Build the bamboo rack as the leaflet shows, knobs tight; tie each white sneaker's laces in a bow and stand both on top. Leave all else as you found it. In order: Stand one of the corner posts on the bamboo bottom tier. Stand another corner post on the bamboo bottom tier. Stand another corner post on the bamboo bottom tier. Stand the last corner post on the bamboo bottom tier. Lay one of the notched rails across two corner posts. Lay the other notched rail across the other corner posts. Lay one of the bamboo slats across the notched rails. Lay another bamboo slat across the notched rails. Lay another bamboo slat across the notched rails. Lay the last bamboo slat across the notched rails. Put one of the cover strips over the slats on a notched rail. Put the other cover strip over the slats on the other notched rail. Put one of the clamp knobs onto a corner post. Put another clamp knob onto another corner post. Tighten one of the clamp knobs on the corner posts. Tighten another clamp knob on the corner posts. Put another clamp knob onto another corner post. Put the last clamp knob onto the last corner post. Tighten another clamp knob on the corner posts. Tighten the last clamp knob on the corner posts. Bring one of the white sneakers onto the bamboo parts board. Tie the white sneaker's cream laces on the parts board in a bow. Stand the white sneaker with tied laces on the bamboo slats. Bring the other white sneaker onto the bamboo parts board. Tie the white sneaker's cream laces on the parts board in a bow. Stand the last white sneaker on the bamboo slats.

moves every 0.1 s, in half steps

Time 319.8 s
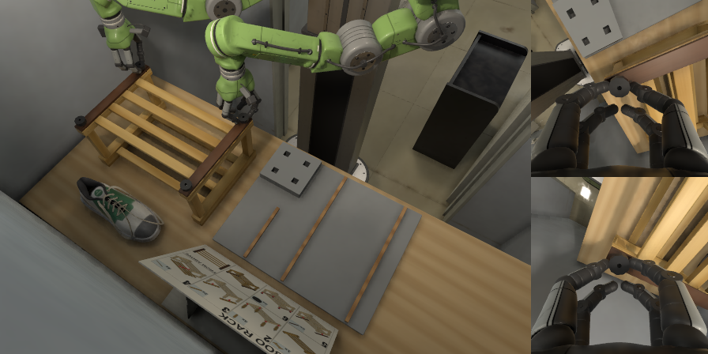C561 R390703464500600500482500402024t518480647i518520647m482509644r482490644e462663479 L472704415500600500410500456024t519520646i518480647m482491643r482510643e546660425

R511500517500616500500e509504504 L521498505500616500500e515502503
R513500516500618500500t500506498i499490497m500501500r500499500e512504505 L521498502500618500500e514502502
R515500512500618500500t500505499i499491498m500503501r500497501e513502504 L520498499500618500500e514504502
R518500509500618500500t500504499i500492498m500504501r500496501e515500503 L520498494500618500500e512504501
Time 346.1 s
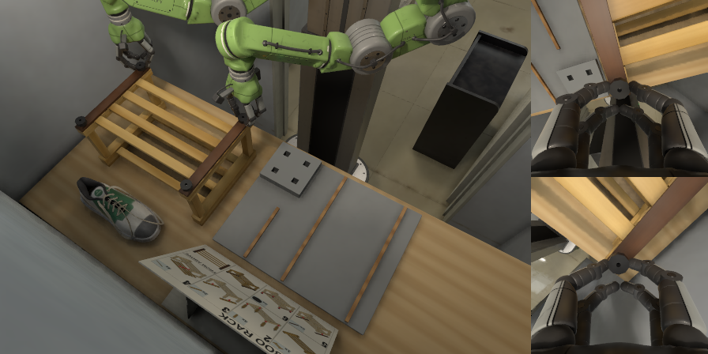C561 R393704467500600500401500484023t518480647i518519646m482509643r482492643e465668480 L477704414500600500436500577023t520519646i518480646m482492643r482507643e551660426

Ri498496499 Lt498494498i501510497m500498501r500502501
Ri498495499m500502501 Li502509497m500497501r500503501
R504498500498506501500i498495499r500500499 L506500503500506500500t499496499i502507498m500496501r500504501
R507498501498522501500i498494498m500499499r500501499e504498500 L507500501500522500500t499496499i502507498m500496501r500504501e500506500
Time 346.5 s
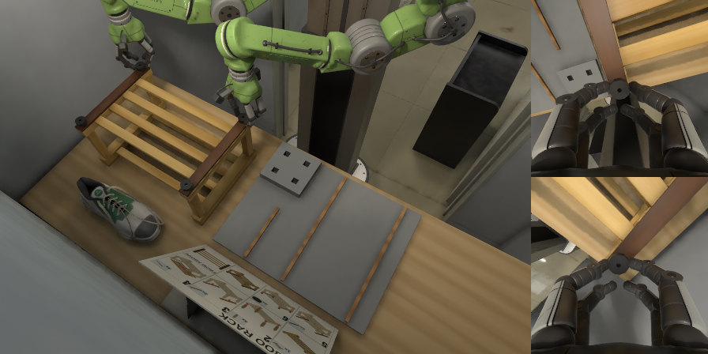C561 R393704467500600500401500484024t518480647i518520647m482513645r482488645e465668480 L477704414500600500436500577023t519519646i518480646m482490644r482510644e551660426

R509498500500536500500t501507498i498494498 L508500498500536500500i502507498
R509498500500542500500i498493498m500498500r500501500e507492501 L510500497500542500500t499495498i502508498m500500501r500501500e502510499
R508498498500536500500t501509497i498491497m500497499r500503499e507492501 L510502497500538500500t499494498i502509497m500502499r500498499
R506498499500522500500i498490497e504496500 L506500499t499492498i502511497m500503499r500497499
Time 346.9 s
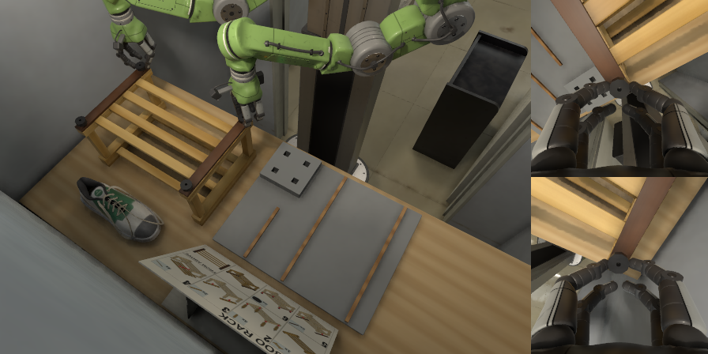C561 R395704468500600500401500512025t518480647i518520647m482511644r482490644e466666480 L478704413499600500460500592024t519519646i518480647m482488645r482512644e552661425

R503498496i497491497m500499499r500501500 L504500500499506498500t499493498i502511497
Rt501507498i497492498m500501501r500499501 Li502511497
Ri497493498m500502501r500498501 Lt500495498i502509497m500499500r500501500
Rt501506498i498495499m500502501 Lt500497499i502507498m500497501r500503501
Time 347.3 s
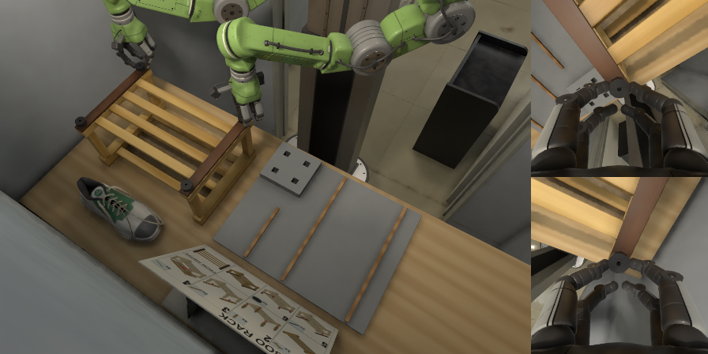C561 R395704468501600500401501515024t518480647i518520647m482511644r482490644e466666480 L478704413500600500463500593024t519519647i518480647m482489644r482511644e551661426

Rt500503499i499498499m500500499 Lt500498499i501503499m500499500r500501500
Rt500500499i500500499m500499499r500501499 Lt499500500i500499500m500501500r500499500
Rt500499500i500501500m500500499r500500499 Lt500501500m500500499r500500499
Rt500498500i500501500m500502500r500499500 Lt500502500i500499500m500499500r500501500
Rt500498500i500502500m500503500r500497500 Lt500502500i500498500m500497500r500503500
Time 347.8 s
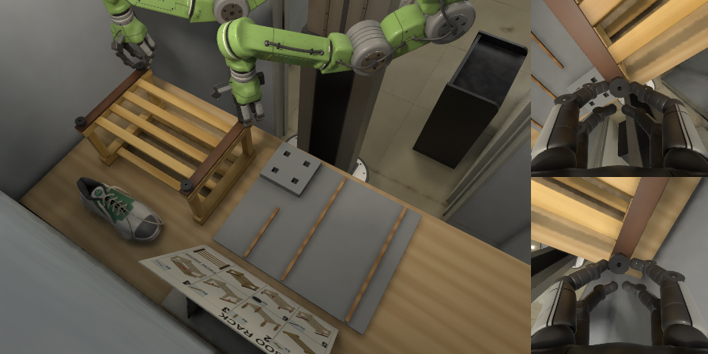C561 R395704467500600500401500515029t517477647i518522647m482511643r482489643e466666480 L478704413500600500462500593027t519521647i518478647m482488644r482511643e552661426

Rt500496500i500504500m500504501r500495501 Lt500504500i500496500m500496501r500504501
Rt501492500i500510500m500514502r500485502 Lt500509500i500491500m500486502r500514502
Rt501494500i500508500m500514503r500485503 Lt500513500i500487500m500480503r500520503
Ri500504500m500512502r500488502 Lt500516500i500484500m500477502r500523502
